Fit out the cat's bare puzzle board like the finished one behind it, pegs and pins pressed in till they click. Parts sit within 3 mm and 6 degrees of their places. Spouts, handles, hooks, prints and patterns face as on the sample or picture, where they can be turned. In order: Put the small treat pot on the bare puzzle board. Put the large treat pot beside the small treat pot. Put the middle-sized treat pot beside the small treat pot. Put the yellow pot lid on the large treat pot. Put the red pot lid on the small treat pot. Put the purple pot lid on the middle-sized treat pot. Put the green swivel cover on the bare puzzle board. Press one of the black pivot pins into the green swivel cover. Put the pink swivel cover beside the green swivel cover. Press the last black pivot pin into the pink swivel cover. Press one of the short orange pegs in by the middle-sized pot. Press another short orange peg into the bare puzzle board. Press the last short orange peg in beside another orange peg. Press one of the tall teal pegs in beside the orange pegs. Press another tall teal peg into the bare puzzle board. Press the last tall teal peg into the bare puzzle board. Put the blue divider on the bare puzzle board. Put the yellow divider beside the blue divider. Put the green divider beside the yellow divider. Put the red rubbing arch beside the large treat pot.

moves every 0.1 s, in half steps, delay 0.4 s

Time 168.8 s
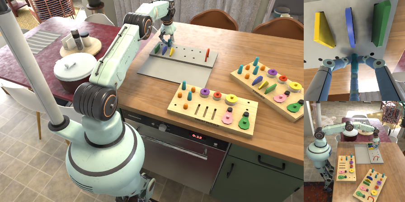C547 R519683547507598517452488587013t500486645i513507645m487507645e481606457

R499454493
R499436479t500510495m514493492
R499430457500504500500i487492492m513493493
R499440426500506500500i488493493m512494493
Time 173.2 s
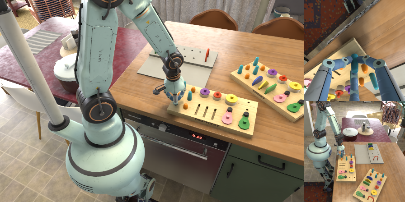C547 R520678415509599507502493600013t500486645i513507645m487507645e469543391

R500504500t500518489i477487483m523488484
R500506500t500529480i465480468m534481469
R500510500t500531478i463479464m537479465
R500514500
R500516500
R500520500
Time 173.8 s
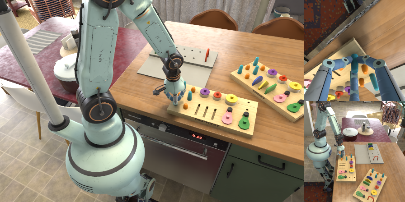C547 R519679415509599507502493600012t500486645i513507645m488507645e470543391

R500520500
R502524501
R502528501
hold
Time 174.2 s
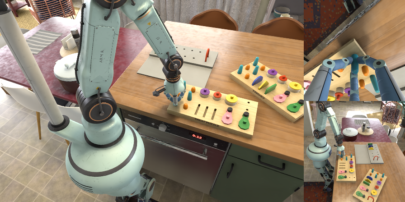C547 R519680415509599507502493600011t500488644i512508644m488507644e471544392

R501524503
R501516503
R501510503
R501506503
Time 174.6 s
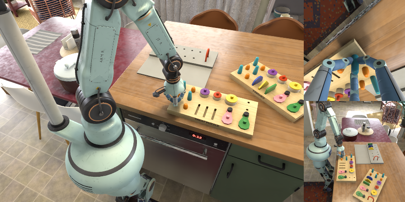C547 R519681415509599507502493600011t500488644i512508644m488507644e472544392

R502502501
hold
hold
Rt500523485i471482476m529483476
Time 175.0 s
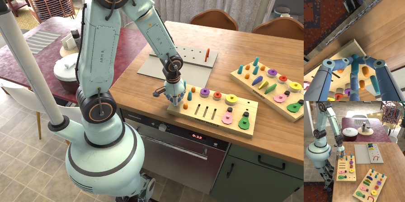C547 R519681415509599507502493600011t500488644i512508644m488507644e471544392

Rt500508496i489493494m511493494
R500504500t500499500i501500500m499500500
R500504500t500497500i502502500m498502500
Rt500497500i502502500m498502500
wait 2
Rm499500500
R500498500t500499500
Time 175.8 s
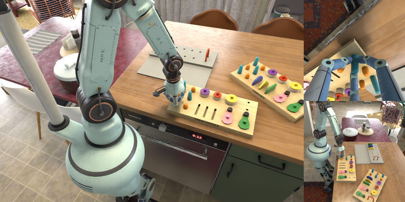C547 R519681415509599507502493600016t500485644i514509644m486508645e471544392

R500484500t500497501i502501501m497501501
R500468500t500496502i503501502m496502502
R498448504t500496502i504501502
R498434513t500497501
R497440546497494501500
